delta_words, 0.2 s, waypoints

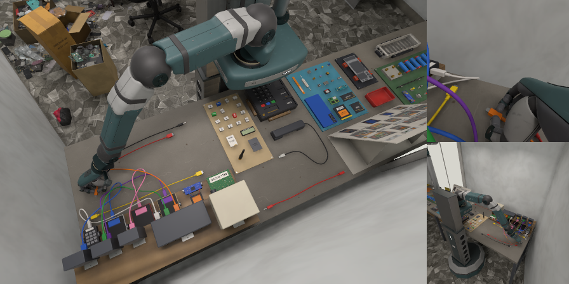R -434 894 141, 4 92 -39, -99 -1 -11, 1, tips 19 34 106, 19 56 107, 7 44 67. Base. Camera 1690, 3 93 38, 100 -3 0

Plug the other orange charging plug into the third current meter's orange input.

R right 1 down 3 near 1 tipaway 0 close 1t502521486i505479486m500500498 B500500500
